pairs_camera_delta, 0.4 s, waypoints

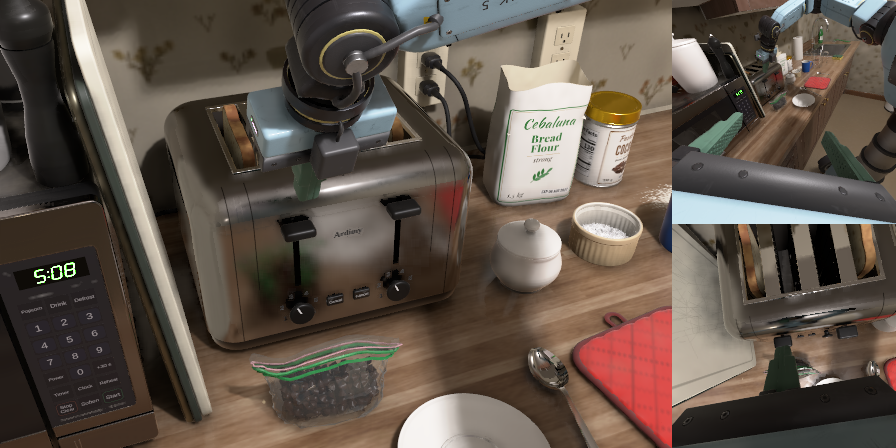R -27 -37 649, -15 50 85, 93 -23 30, 0. L -239 169 159, 50 -17 85, 72 63 -29, 110. Camera 593, -1 -81 -58

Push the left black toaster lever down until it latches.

R: position x=-10 y=+27 z=+32 rotation rx=-0.1 ry=-1.2 rz=+0.3 grip=+1 | L: position x=+0 y=+0 z=+0
